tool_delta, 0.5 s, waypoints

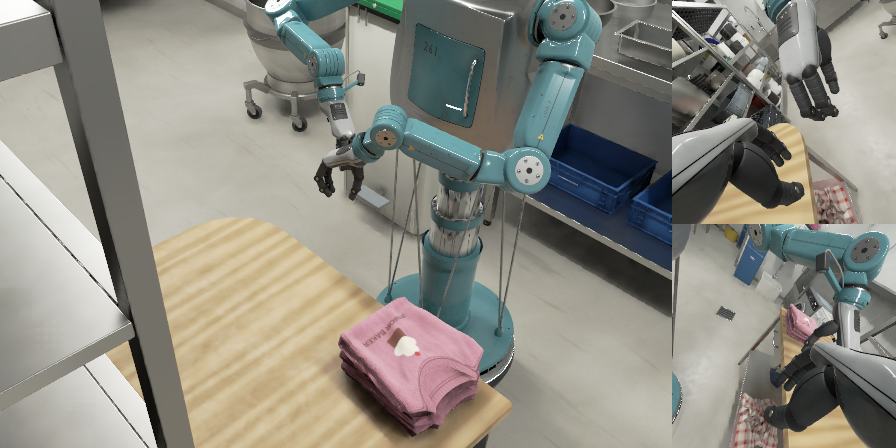R 21 883 1357, 1 100 0, 25 0 -97, 34, tips 15 22 125, 21 72 126, 4 72 126. L 14 883 1227, -1 100 0, 92 1 -40, 35, tips 15 -22 124, 21 -72 126, 4 -72 125. Base. Camera 1848, 0 62 78, 100 0 0

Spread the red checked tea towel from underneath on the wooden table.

R478498546500499571499t500500500i500500500m500500500 L501580546499500434499t500500500i500500500m500500500 B500500500
